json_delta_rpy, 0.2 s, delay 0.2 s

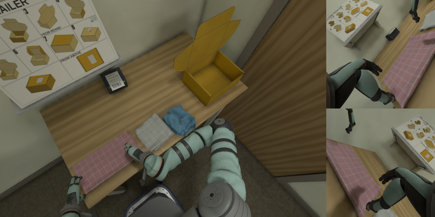R 377 -128 96, 25 5 -97, 93 25 26, 61, tips 13 3 105, 18 76 106, 3 77 106. L 389 123 95, 25 -6 -97, -93 27 -26, 61, tips 12 -2 104, 18 -76 105, 3 -76 105. Base. Camera 196 -133 897, 32 -28 -91, -60 -80 3

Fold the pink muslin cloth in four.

{"right": {"position": {"x": 2.2, "y": 7.4, "z": 4.5}, "rotation": {"roll": -0.5, "pitch": 1.2, "yaw": 6.1}}, "left": {"position": {"x": 10.9, "y": -6.8, "z": 5.5}, "rotation": {"roll": 0.5, "pitch": 1.4, "yaw": -6.2}}}
